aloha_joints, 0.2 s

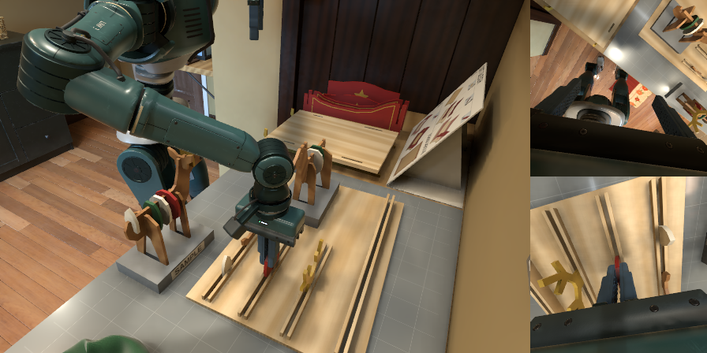R joints 83 86 -110 98 -95 63 -55, 353 -500 61, 0 0 -100, -93 38 0, 5. L joints 136 6 -100 106 -46 76 -90, 284 -51 374, 0 0 -100, 0 -100 0, 110. Torso joints 496. Base. Camera 373 -945 543, -5 83 -56, 100 8 2
[2.378, 0.110, -1.750, 1.847, -0.798, 1.328, -1.578, 1.00, 1.448, 1.506, -1.927, 1.702, -1.650, 1.094, -0.966, 0.04, 0.496, 0.000, 0.000, 0.000]

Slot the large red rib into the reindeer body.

[2.378, 0.111, -1.750, 1.848, -0.798, 1.328, -1.578, 1.00, 1.469, 1.526, -1.903, 1.724, -1.649, 1.138, -0.973, 0.00, 0.496, 0.000, 0.000, 0.000]
